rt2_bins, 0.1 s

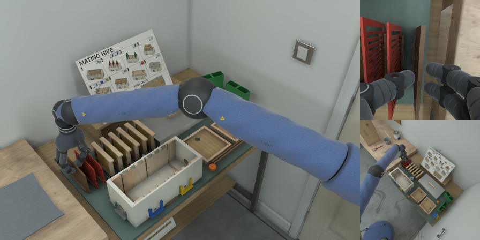R 734 -1031 134, 8 3 -100, 97 24 8, 14, tips 0 -19 177, 15 17 178, -15 17 178. Base. Camera 818 -18 1189, -36 -65 -66, -87 49 -1

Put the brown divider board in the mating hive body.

0 128 128 128 128 128 128 245 128 130 128 128 126 128 128 126 128 128 128 128
